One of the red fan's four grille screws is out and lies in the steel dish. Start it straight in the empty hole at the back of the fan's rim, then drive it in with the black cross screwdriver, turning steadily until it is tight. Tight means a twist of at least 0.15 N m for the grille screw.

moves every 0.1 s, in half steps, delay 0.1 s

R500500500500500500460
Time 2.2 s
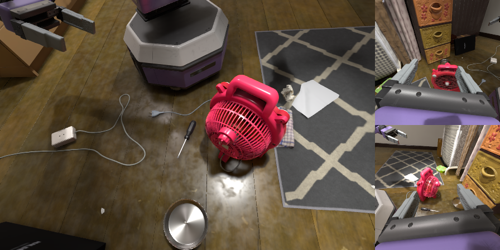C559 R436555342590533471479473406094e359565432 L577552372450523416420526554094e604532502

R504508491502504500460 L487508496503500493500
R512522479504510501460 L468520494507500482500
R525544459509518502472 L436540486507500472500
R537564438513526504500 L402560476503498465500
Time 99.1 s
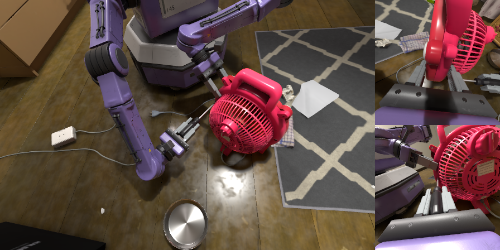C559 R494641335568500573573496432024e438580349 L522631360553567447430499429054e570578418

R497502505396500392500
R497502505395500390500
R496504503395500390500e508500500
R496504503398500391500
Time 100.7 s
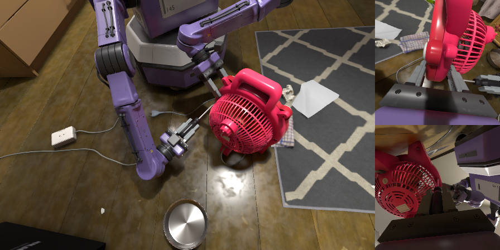C559 R494644335569500573427502569024e444582350 L522631360552567447429499429054e570578418

R504498497398500391500e515506503
R504496497397502389500
R504496497400502395500
R504496497426502423500
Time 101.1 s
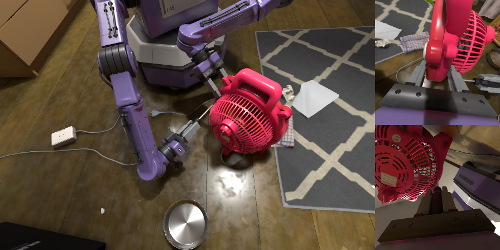C559 R494643334569500573444564553024e445583351 L522631360552567447429499429054e570578418

R502498500454500454500
hold
hold
hold
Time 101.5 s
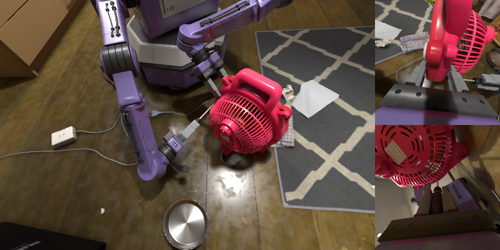C559 R494643334569500573471592528024e446582351 L522631360552567447429499429054e570578418

hold
hold
hold
hold
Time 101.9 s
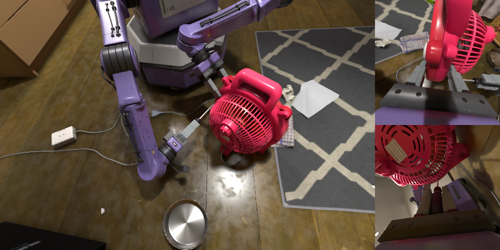C559 R494643334569500573472592527024e446582351 L522631360552566447429499429054e570578418

hold
hold
R502500502
R505500505
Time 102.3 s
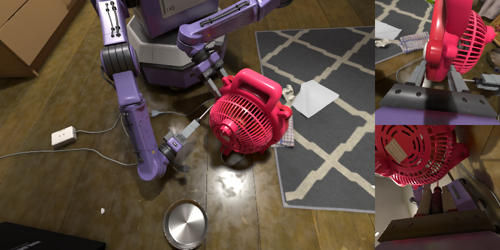C559 R494643334569500573472592527024e446582351 L522631360552566447429499429054e570578418

R510500510
R513500516505500505500
R511500514530500531500
R509502515561500562500e506492501
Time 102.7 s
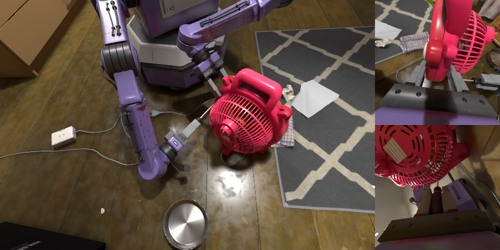C559 R495643335569500573471592527024e447582351 L522631360552566447429499429054e570578418

R507504513584500586500e502498498
R507504513596498600500e500494502
R505502513602498605500e495496497
R505502513604498608500e493494497
